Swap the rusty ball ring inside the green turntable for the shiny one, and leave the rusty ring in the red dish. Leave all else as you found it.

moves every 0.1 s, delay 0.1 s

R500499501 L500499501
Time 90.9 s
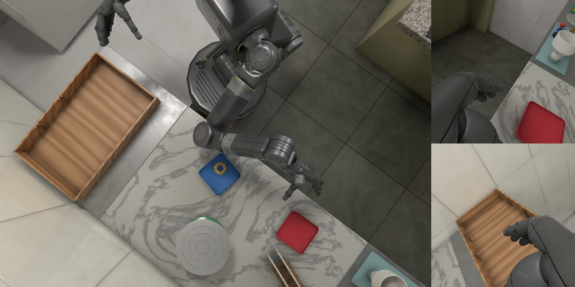C585 R426697348516551416402519493096t515488623i521606624m504606625r487607622l472604602e397697445 L568729227497567425402483489096t515512623i521394624m504394625r487393622l472396602e491748279

B500502504
B501506515
B501513530
B501519543
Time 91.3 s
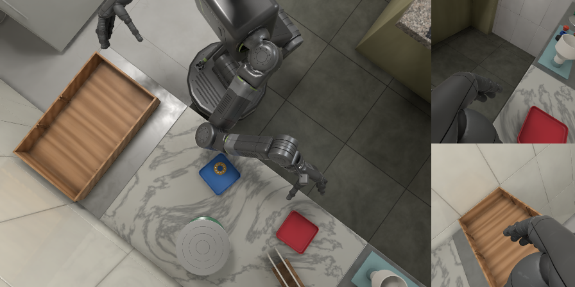C585 R428697344518551416402519490096t515488623i521606624m504606625r487607622l472604602e397697442 L573729228500566425403483486096t515512623i521394624m504394625r487393622l472396602e494748278

B501524555
B501528564
B501531569
B501531571
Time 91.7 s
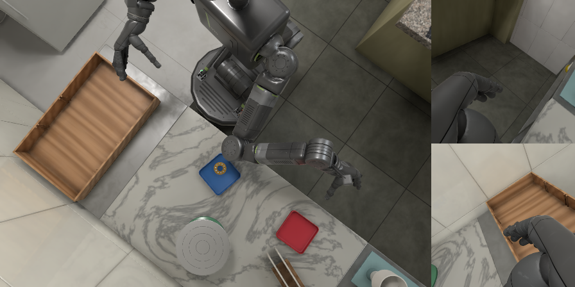C585 R444697320533551421406519473096t515488623i521606624m504606625r487607622l472604602e395697414 L607729230513567427407483469096t515512623i521394624m504394625r487393622l472396602e518748267

B501530570
B501529566
B501526559
B501522550
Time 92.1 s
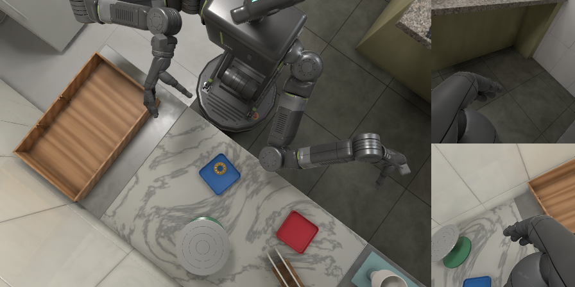C585 R468697295548552429413519454096t515488623i521606624m504606625r487607622l472604602e401697376 L647730242527567431415483450096t515512623i521394624m504394625r487393622l472396602e552748259

B501516538
B501510524
B500504510
hold
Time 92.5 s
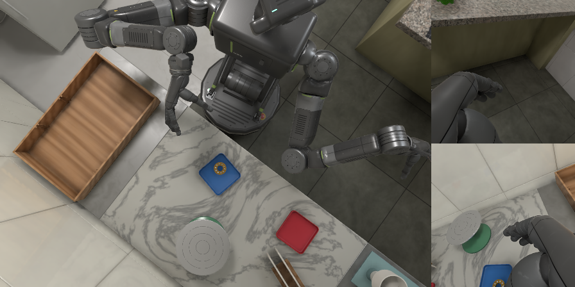C585 R481697285555552435418519446096t515488623i521606624m504606625r487607622l472604602e407697357 L664730251534567434421483442096t515512623i521394624m504394625r487393622l472396602e571748258

hold
hold
hold
hold
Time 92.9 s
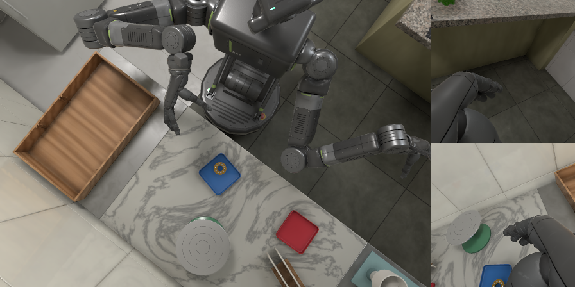C585 R481697286555551434418519446096t515488623i521606624m504606625r487607622l472604602e407697356 L664729251534567434421483442096t515512623i521394624m504394625r487393622l472396602e571748258

R499499501 Li499500500m500507500r500502500
L499498502i497500500m500533494r500520501l501508504
R499499502 Li495500500m501555473r501551487l503537506
Li495500500m502550457r502562457l507561486
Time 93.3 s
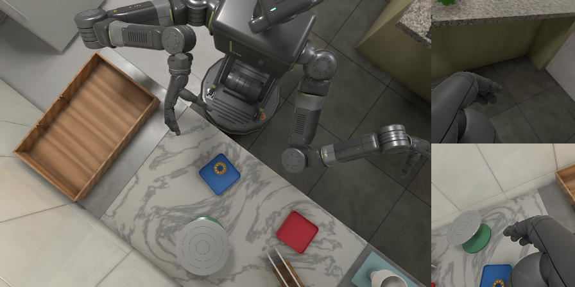C585 R481697286555551434418519446096t515488623i521606624m504606625r487607622l472604602e407697356 L664729251534567434421483442092t515512623i519394624m504417623r487406623l472401605e571748258

Lm502527461r502542447l506553460
Lm501508478r502515463l505526456
Lm500502493r501501487l501504474
Lm500501495r500500498l500500492
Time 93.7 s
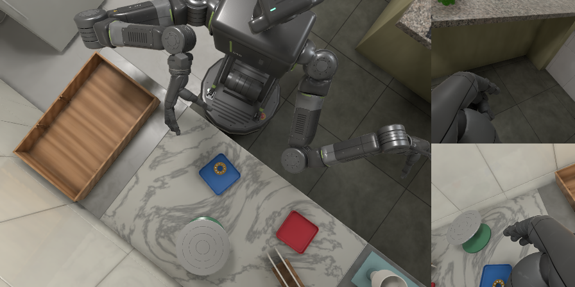C585 R481697286555551434418519446096t515488623i521606624m504606625r487607622l472604602e407697356 L664729251534567434421483442072t515512623i515395624m506456579r490460570l479462567e571748258

Lr500500498l500500498
Lr500500498l500500498
Rt500501500i500499500m500499500r500499500l500499500 L499499500t500499500i500504501r500499497l500499496
R497501499501499498500t500506501i500494501m500493500r500493500l500495503 L494497496499502499500t500494502i500512502
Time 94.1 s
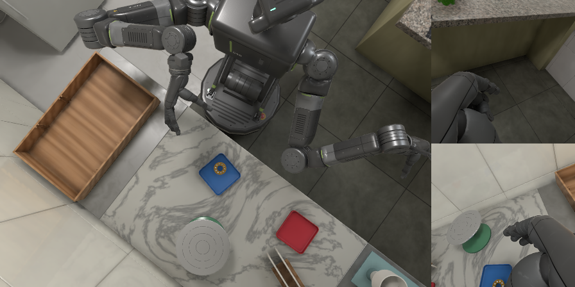C585 R481697286555551434418519446096t515488623i521606624m504606625r487607622l472604602e407697356 L664729251534567434421483442072t515512623i515395624m506457575r490460568l479461562e571748258

R493502495501498494500t500511501i500489501m500488500r500488500l500492504 L487494490497505498500t500488501i500516498l500500498
R488504491502496490500t500515501i500486501m500488500r500488500 L477490483495509496500t500486500i500512497
R485506487504494487500t500513500i500488500m500488500r500488500l501493503 L469487477493512494500t500489497i500504498
R483508485505494485500t500512500i500489500m500488500r500488500l501493503 L463487474493513494500t500494499i500505499m500500499e483517513
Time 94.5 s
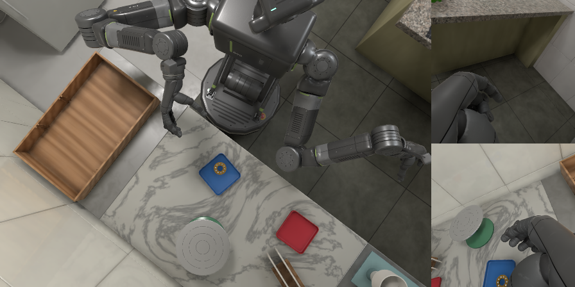C585 R478698283563547439423529443076t515502624i521592626m504594625r488594622l472596606e405702359 L657727245530562427415484450049t515499624i515412622m506457575r490460566l478461560e567748259

R482509483505495484500t500513500i500489500m500488500r500488500l500489503 L461487473493514493500t500503501i500500499e492526516
R483509482505495483500t500513500i500488500m500488500r500488500l500486502 L461488472494516493500t500500499i500500499e498529517
R484509481505495483500t500511500i500488500m500488500r500488500l500488500 L460489472495516493500t500493500i500504500r500500499e503528517
R483510480506496484500t500502500i500498500m500499500r500494500l500493499 L459490474496516492500t500497498i500499500e501523516
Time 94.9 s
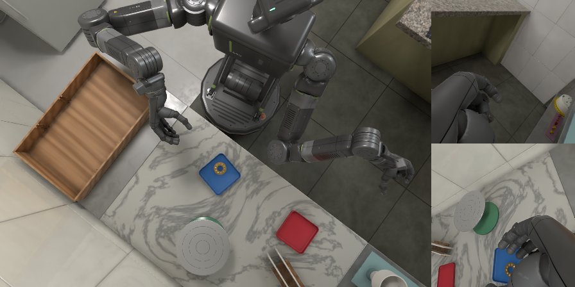C585 R471702275578534448438551440046t515517624i521577626m504578625r488578622l473581610e403712364 L639721232519552417405489471047t516497623i515413622m506457574r490460566l478461560e562757265

R483511480507497484500t500497500i500499500m500499500r500499500l500499500 L458491475497516492500t498499498e504521515
R484512479507497484500t500502500i500498500m500497500r500498500l500498500 L458492476498517493500i500497500e504517513
R485512477508498484500l500496500 L459493477499517493500e509516511
R485513476508499484500t500505500m500496500l500496500 L457494478499517492500e509513509
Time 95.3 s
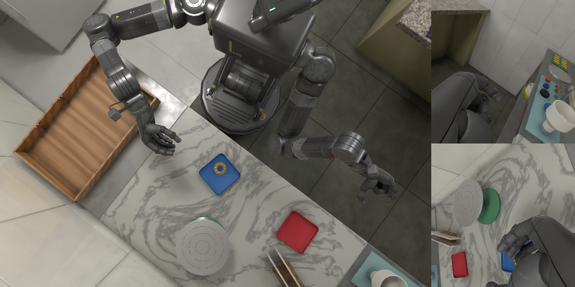C585 R464707266587519455456570444040t515519624i521573626m504574625r488573622l472577609e403719364 L620718221505547412400500495044t514494621i515412622m506457574r490460566l478461560e563767272

R486514475508500485500t501511498i500493499m500497499 L458494479500517492500e513512506
R486515473509501485500t500501500i500499500m500499500 L458495480501517493500e512507504
R487516472510502485500i500501500 L458496481502517493500t501500500e515504501
R488517471510504486500 L458497483502517494500t500501500e513502499
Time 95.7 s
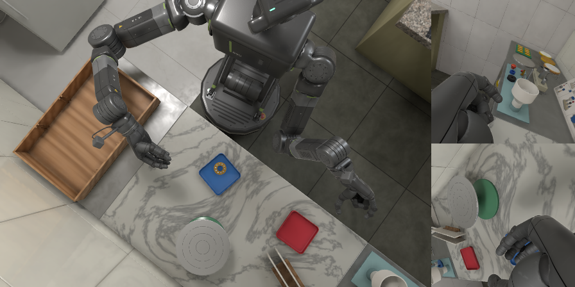C585 R457713254590504456474585454030t516525624i521569625m504571625r488572622l472574609e406725357 L601716212488549413402511519045t514494621i515412622m506457574r490460566l478461560e568771275

R489518469510505486500 L458498484503517494500e515500497
R490518467509507486500 L458499485503517494500e511497496
R491519467509509487500 L458500486504516495500t501500500e501495495
R493521466509511489500 L457500487505517496500
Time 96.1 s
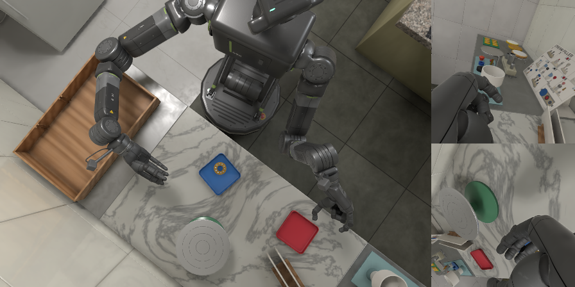C585 R452721240585492449490594468034t515522624i521571625m504571625r488572622l472574609e410729348 L581716205473554421412518543045t514495621i515412622m506457574r490460566l478461560e573771274

R494521465508512490500 L458500488505517496500
R496521465507514491500 L459502490505517496500e497493494
R498520466506515491500 L459503490505517496500e504492492
R500519468504516493500 L460504491506517497500e500491493
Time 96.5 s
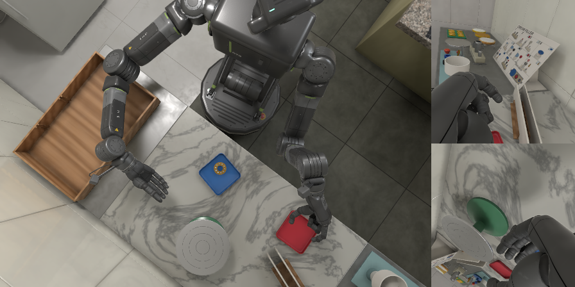C585 R449730224573487433500598480034t515522624i521571625m504571625r488572622l472574609e416731339 L562718200458563434426519565045t515494621i515412622m506457574r490460566l478461560e570768271

R502518468503517494500 L460504492507516498500e491490494
R503518469502518494500 L459504493507516498500e495490493
R504518470501518495500 L459506494507517498500e500490492
R504518472500518496500 L461507494507517499500e496491494
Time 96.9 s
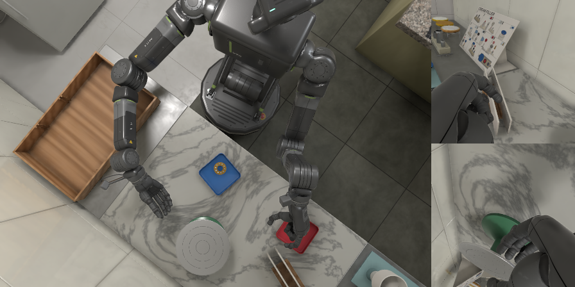C585 R449739209553484417505599484034t515522624i521571625m504571625r488572622l472574609e422734332 L544721197447570452445514582045t515494621i515412622m506457574r490460566l478461560e569764268

R506517472499518497500 L461507495507517500500e493490494
R506516474498518497500 L462507496507516501500e498490493
R506514476497517498500 L465507496506514501500e498490494
R505510481497513499500 L473505497505511501500
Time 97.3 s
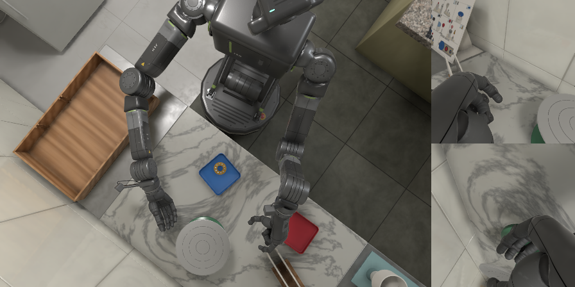C585 R450747196528480406506598481034t515522624i521571625m504571625r488572622l472574609e429735325 L527725196439575474466505594045t515494621i515412622m506457574r490460566l478461560e568759265

R504506488497509499500 L481503500503508501500e497494497
R502503495498505499500 L490501501502505500500e502497497
L496499501e502498498
R501498501500501500500
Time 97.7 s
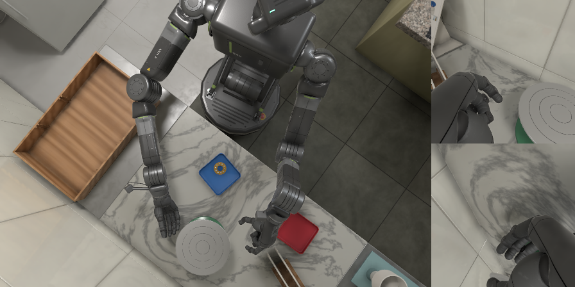C585 R451749191517476404504597477034t515522624i521571625m504571625r488572622l472574609e435736320 L520726195436575485477500597045t515494621i515412622m506457574r490460566l478461560e567757264

hold
hold
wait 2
R500498502
R500497503 L500498503
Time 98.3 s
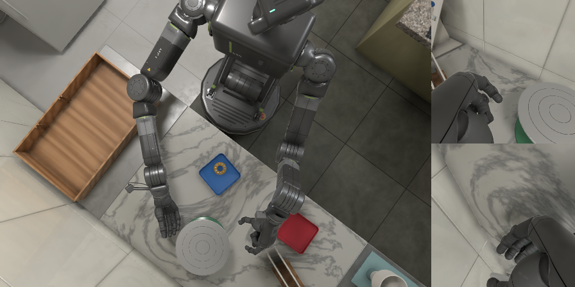C585 R451749191517477404504597477034t515522624i521571625m504571625r488572622l472574609e435736320 L520726195436575485476500597045t515494621i515412622m506457574r490460566l478461560e567757263

R500497504
hold
hold
hold
R508499496t500505500i500495500m500495500r500495500l500495500
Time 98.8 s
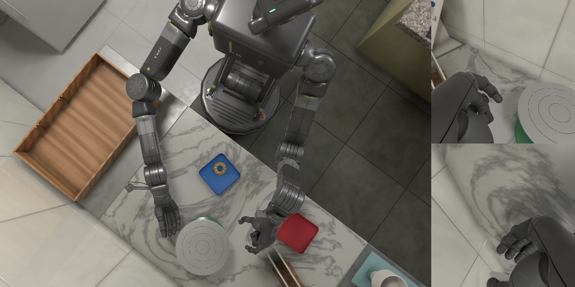C585 R451749192517477404504597477034t515522624i521571625m504571625r488572622l472574609e434736321 L520726196436575484476500597045t515494621i515412622m506457574r490460566l478461560e567757263

R517500491
R525499487t500505500i500495500m500495500r500495500l500495500
R526499486501500500500t500505500i500495500m500495500r500495500l500495500
R523498488t500504500i500495500m500495500r500495500l500495500 L500498501
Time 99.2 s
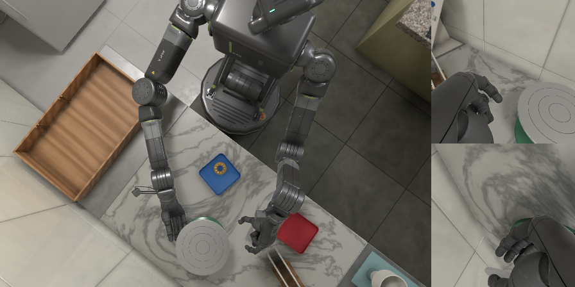C585 R458749187517477404504597477024t515527624i521566625m504566625r488567622l472568609e440735317 L520726196436575485476500597045t515494621i515412622m506457574r490460566l478461560e567757263

R517499492t500504500i500494500m500495500r500495500l500494500
R508499497t500504500i500494500m500495500r500495500l500494500
Rt500504500i500494500m500495500r500495500l500494500
R499498502t500505500i500494500m500495500r500494500l500494500
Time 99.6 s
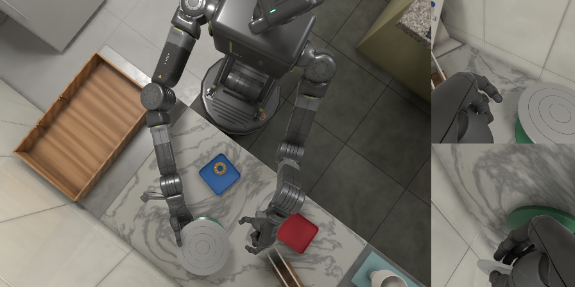C585 R464749183517477404504597478012t515532624i521559626m504559626r488560622l472561609e447734312 L520726195436575485476500597045t515494621i515412622m506457574r490460566l478461560e567756263

Rt500505500i500494500m500494500r500494500l500494500
Rt500505500i500494500m500494500r500494500l501495500
Rt500502499i500498499m500499499r500494500l501495500
Rt501513496i499493497m500498498r500495500
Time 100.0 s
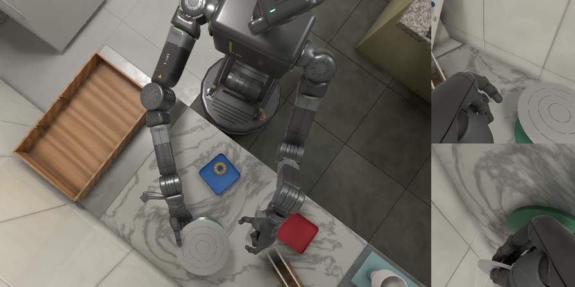C585 R464749183517477404504597478003t515536625i521554627m504554626r487553622l472554610e447734312 L520726196436575485476500597045t515494621i515412622m506457574r490460566l478461560e567756263

Rt502524490i499488494m500495497r501496498
Rt504532484i499486492m500493496r501495497
Rt504531485
R500494502500500498500t503531485i498483492m501492497l500498500
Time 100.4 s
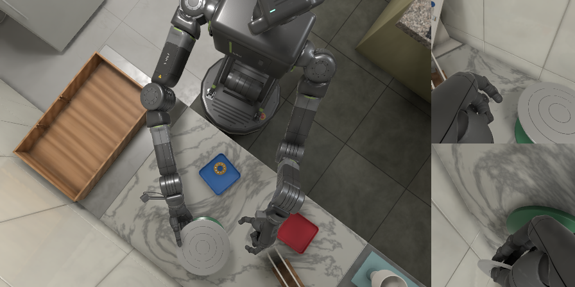C585 R464749183517478404504597478000t516538624i522552625m504552624r488552622l473551610e447734312 L520726195436575485476500597045t515494621i515412622m506457574r490460566l478461560e567756263

R500489502500499496500r501495498
R500483502t503530486
R499476502499500498500l501497499
R499471502
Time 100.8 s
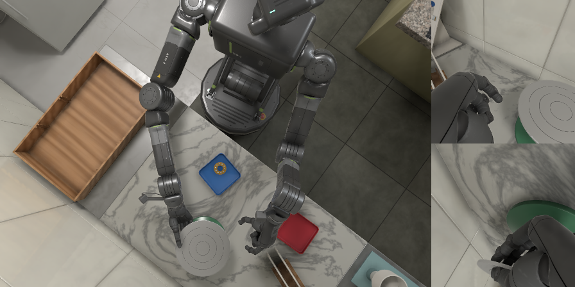C585 R465745183518478404507597479000t515538624i523552625m504553625r488553622l472551610e447732312 L520726195436575485476500597045t515494621i515412622m506457574r490460566l478461560e567757263

R500471502
R500476502
R500483502
R500490502500500498500
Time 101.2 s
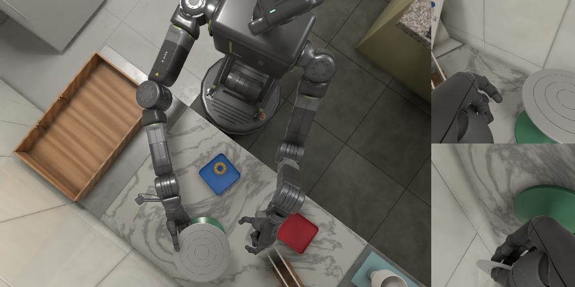C585 R464735183517477404507597478000t515537624i523551625m504553625r488553622l472550610e446727312 L520726195436575485476500597045t515494621i515412622m506457574r490460566l478461560e567756263

R501495502
hold
hold
R491497505499501498500t504531486m500491496r501493497l502497499
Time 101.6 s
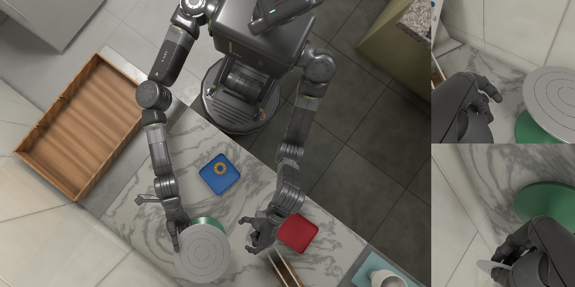C585 R464734183517478404508597479000t515537624i523551625m504553625r488553622l472550610e446726311 L520726195436575485476500597045t515494621i515412622m506457574r490460566l478461560e567756263

R482495507499502498500 L498499501
R471494511499503498500 L492501499500500499500
R466494513499504498500 L483504495500501498500
R460495514499505498500 L474508490500502497500e498492496
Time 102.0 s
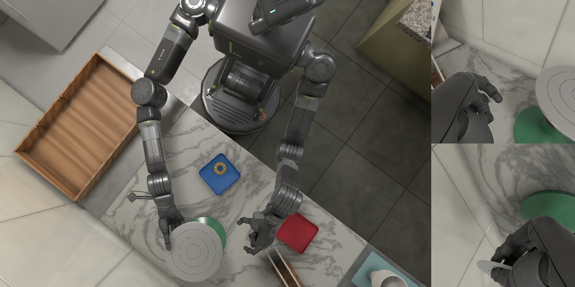C585 R456733186514477404508597478000t515537624i523551625m503552625r488553622l473550610e441726314 L518727195437576485477500597045t515494621i515412622m506457574r490460566l478461560e566756263

R459496514499505498500 L467513487501502496500e498489495
R459497514500505499500 L464516485501502496500e496487494
R460498514500505499500 L462518485500502496500e493485494
R463498513499505498500 L463518484500502496500e493482493
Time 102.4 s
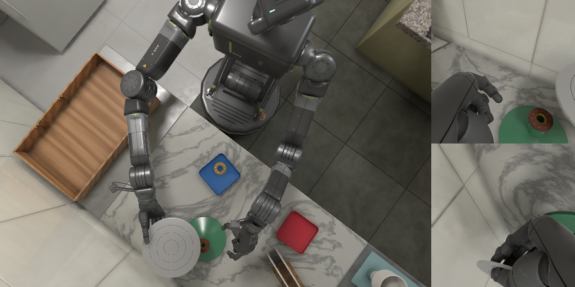C585 R437732191506477403506597477000t515537624i523551625m503552625r488553622l473550610e433727320 L503734188441580488480500598045t515494621i515412622m506457574r490460566l478461560e564752261

R467498512499504498500 L463519484500502496500e491478492
R475499509499503499500 L466519486501501496500e488479494
R484498506499502499500 L470517488501501497500e482482497
R493498504 L478513491500501498500e483487500
